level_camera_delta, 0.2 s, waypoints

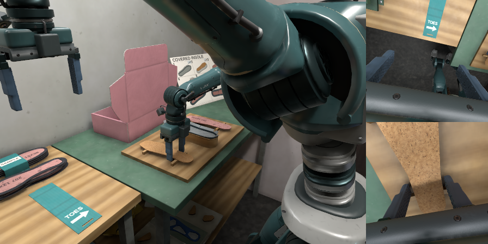R -21 447 742, 0 100 0, 58 0 82, 60. L -258 144 450, 0 100 0, 56 0 83, 110. Base. Camera 483, 0 40 91, 100 -1 0

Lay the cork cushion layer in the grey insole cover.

R500500500500500500484 L500500500 B500500500
